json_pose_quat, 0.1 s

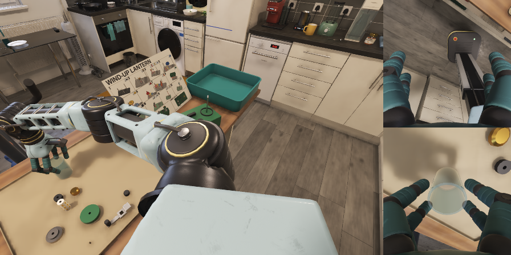R 600 -401 72, 0 0 -100, -16 99 0, 48, tips 19 -32 131, 19 32 131, -19 32 131, -19 -31 131. L 329 227 344, 0 0 -100, 0 -100 0, 112, tips 19 66 131, 19 -66 131, -19 -66 131, -19 66 131. Base. Head -83 44. Camera 64 -82 623, 9 -71 -69, -99 -12 0
{"right": {"position": [0.600, -0.401, 0.072], "rotation": [0.001, -0.079, 0.997, 0.001], "gripper": 0.048, "thumb": [0.019, -0.032, 0.131], "index": [0.019, 0.032, 0.131], "middle": [-0.019, 0.032, 0.131], "ring": [-0.019, -0.031, 0.131]}, "left": {"position": [0.329, 0.227, 0.344], "rotation": [0.000, 1.000, 0.000, -0.001], "gripper": 0.112, "thumb": [0.019, 0.066, 0.131], "index": [0.019, -0.066, 0.131], "middle": [-0.019, -0.066, 0.131], "ring": [-0.019, 0.066, 0.131]}, "base": [0.000, 0.000, 0.000], "head": [-1.450, 0.767]}

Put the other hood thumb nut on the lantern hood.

{"right": {"position": [0.598, -0.396, 0.099], "rotation": [0.005, -0.082, 0.997, 0.001], "gripper": 0.042, "thumb": [0.019, -0.029, 0.131], "index": [0.019, 0.029, 0.131], "middle": [-0.019, 0.029, 0.131], "ring": [-0.019, -0.028, 0.131]}, "head": [-1.448, 0.766]}
